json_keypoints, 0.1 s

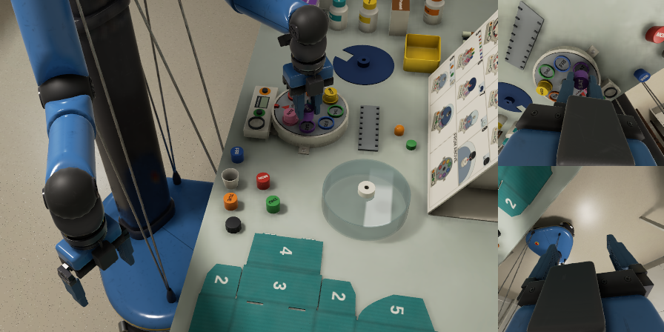R 412 -442 144, 0 0 -100, 0 -100 0, 94. L 397 139 90, 0 0 -100, -50 -87 0, 27. Base. Camera 1046 -717 1113, -47 48 -75, 75 66 -5
{"right": {"points": [411.6, -441.8, 264.0, 411.7, -384.8, 144.0, 411.6, -498.8, 144.0]}, "left": {"points": [397.5, 139.0, 209.9, 385.5, 118.4, 90.0, 409.2, 159.5, 89.9]}, "base": [0.0, 0.0, 0.000]}

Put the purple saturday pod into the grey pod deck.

{"right": {"points": [411.5, -441.8, 264.0, 411.6, -384.8, 144.0, 411.5, -498.8, 144.0]}, "left": {"points": [397.6, 139.0, 201.7, 386.8, 120.4, 81.7, 408.1, 157.4, 81.6]}, "base": [0.0, 0.2, 0.000]}
